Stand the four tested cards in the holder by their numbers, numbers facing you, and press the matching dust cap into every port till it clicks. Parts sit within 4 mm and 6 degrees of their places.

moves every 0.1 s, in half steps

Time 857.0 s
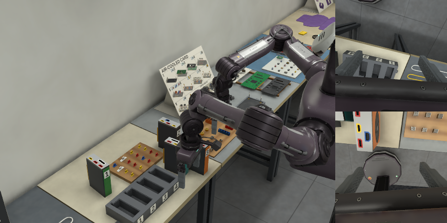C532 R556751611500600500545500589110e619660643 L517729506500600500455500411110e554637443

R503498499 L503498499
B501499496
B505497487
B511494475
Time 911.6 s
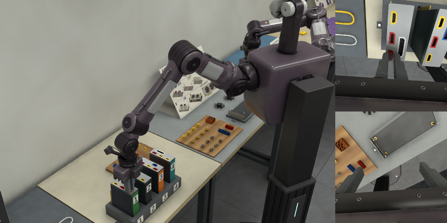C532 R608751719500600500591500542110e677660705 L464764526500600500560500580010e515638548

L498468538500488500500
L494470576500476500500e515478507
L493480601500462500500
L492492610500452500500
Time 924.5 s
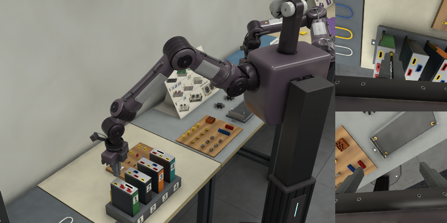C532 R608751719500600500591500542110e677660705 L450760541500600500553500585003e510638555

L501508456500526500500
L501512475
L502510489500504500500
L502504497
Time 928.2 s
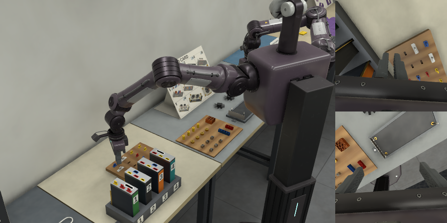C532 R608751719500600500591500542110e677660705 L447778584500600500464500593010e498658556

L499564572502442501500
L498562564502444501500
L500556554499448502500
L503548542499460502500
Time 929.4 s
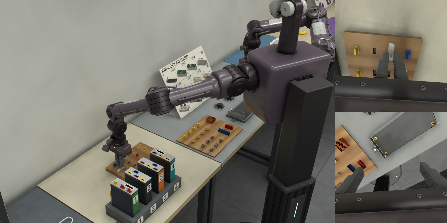C532 R608751719500600500591500542110e677660705 L446799603500600500420500560010e493688561

L504520498
L504518498
L504508498500500500490
hold
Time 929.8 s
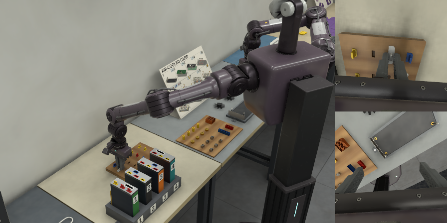C532 R607751719500600500591500542110e677660705 L446803602500600500420500560010e493692562

hold
hold
hold
L503498499
L503496499
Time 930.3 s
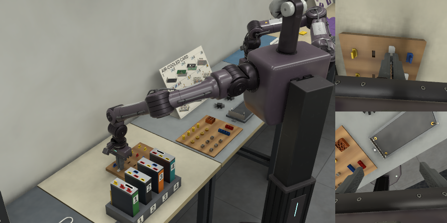C532 R608751719500600500591500542110e677660705 L446803602500600500420500560003e493692562

L503484499
L503468495499502502500
L508446475499514502500
L515430453500528500500
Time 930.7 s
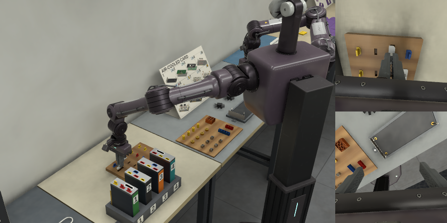C532 R607751720500600500591500542110e677660705 L446796600499600499423500564003e493684560

L519420437501544498500e515388479
L522416429501556498500e526384483
L521416422503560499500e535388488
L523422416500560500500
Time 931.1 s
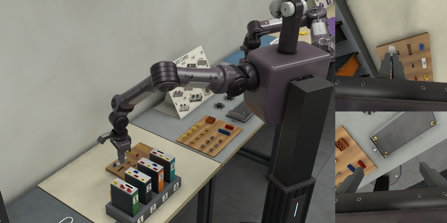C532 R608751719500600500591500542110e677660705 L450779585500600500453500588003e499657556

L522426413500558500500
L524432409501560498500
L526438406501560498500
L527446402500560500500
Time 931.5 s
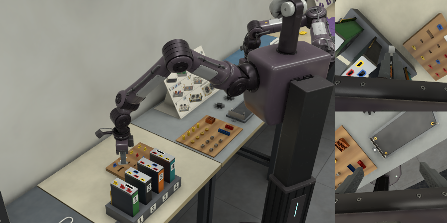C532 R608751719500600500591500542110e677660705 L455764565500600500497500600003e510639555

L527456397500560500500
L526466394500560500500
L525484401500556500500
L523502411500552500500
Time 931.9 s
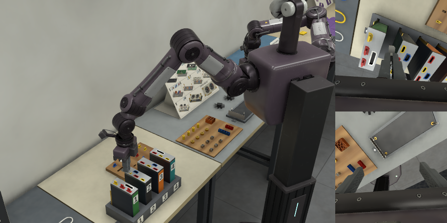C532 R608751719500600500591500542110e677660705 L460757543500600500541499591003e516632556

L519518434500540500500
L512526456499526502500
L507522476499514502500
L503514490
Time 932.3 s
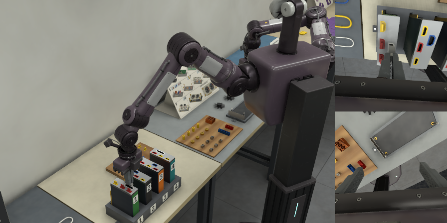C532 R607751719500600500591500542110e677660705 L463762532500600500560500580003e514635555

L503506499
L504500500
hold
hold
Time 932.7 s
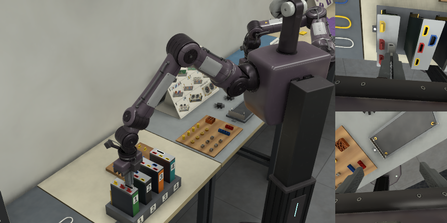C532 R608751719500600500591500542110e677660705 L463763533500600500560500580003e513635555

L501502498
L502506497
L504510498
L503512499
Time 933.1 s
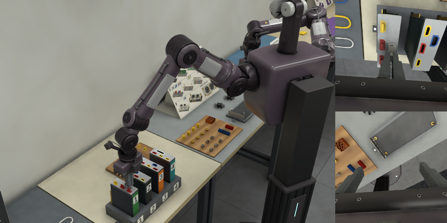C532 R608751719500600500591500542110e677660705 L463764532500600500560500580003e512636554

L503516499
L503518499
L504520500
hold
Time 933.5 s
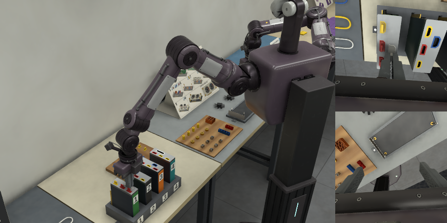C532 R608751720500600500591500542110e677660706 L463765532498600500560501580003e512637554

hold
hold
L504508500
L504500500501500498510
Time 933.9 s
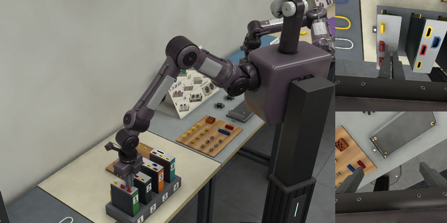C532 R608751720500600500591500542110e677660706 L463765532499600500560501580003e512637554

L504498498501500498507
hold
hold
hold
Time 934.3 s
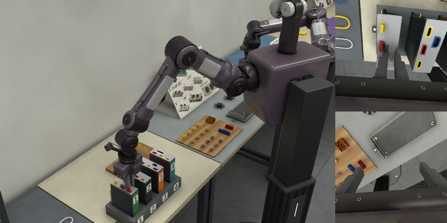C532 R607751719500600500591500542110e677660705 L463765532500600500560500580013e512637554

hold
L503496499
L503486499
L501476505500498500500
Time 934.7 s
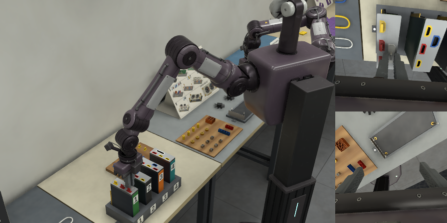C532 R607751719500600500591500542110e677660705 L463764532500600500560500580010e512636554

L501470538500486500500
L501470573500470500500
L499478595500456500500
L499488602500446500500
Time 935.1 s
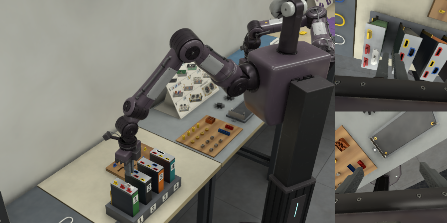C532 R608751719500600500591500542110e677660705 L462758546500600500542500591010e516631556

L498500604500442500500
L496510603500440500500
L496522600500440500500
L498534597500440500500
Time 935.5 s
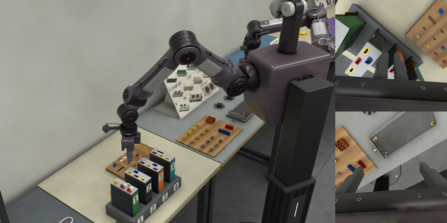C532 R608751719500600500591500542110e677660705 L461761569500600500498500600010e513635555

L500552589500440500500
L499566579500438500500
L501580561500440500500
L501590545502440501500
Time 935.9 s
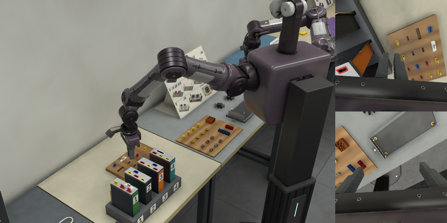C532 R607751720500600500591500542110e677660705 L460775587500600500454500589010e502650555

L503590530501442503500
L501580517499448502500
L502566508500460500500
L503550502500474500500
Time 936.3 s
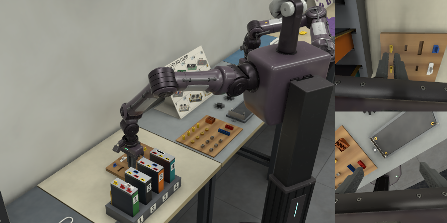C532 R607751719500600500591500542110e677660705 L460794592500600500423500564010e496667556

L504530500
L503516499
hold
L503500499
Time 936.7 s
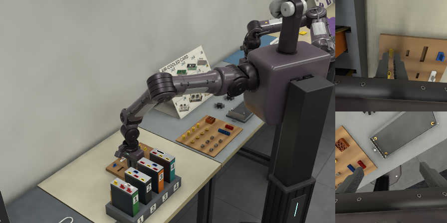C532 R608751719500600500591500542110e677660705 L460799592500600500420500560010e495672557

hold
hold
L504510498
L504520498
L503518499
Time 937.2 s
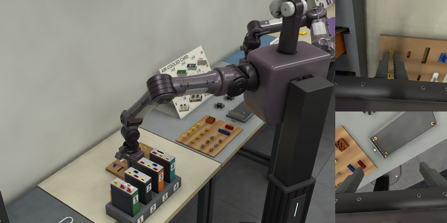C532 R608751719500600500591500542110e677660705 L460801592500600500420500561010e494674557

L503508499502500501490
L501502498
hold
hold
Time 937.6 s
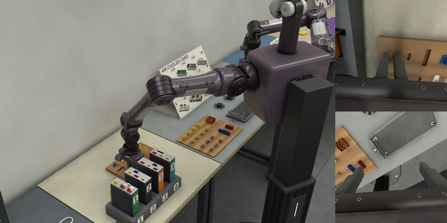C532 R608751719500600500591500542110e677660705 L460803592500600500420500561009e494675557

hold
hold
L503496499
L503488499
L504474498
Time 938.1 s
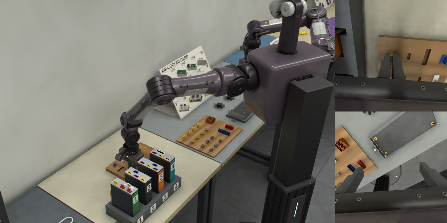C532 R607751719500600500591500542110e677660705 L460802592500600500420500561003e494674557

L504458498
L504444498
L506430494
L507422488500502500500
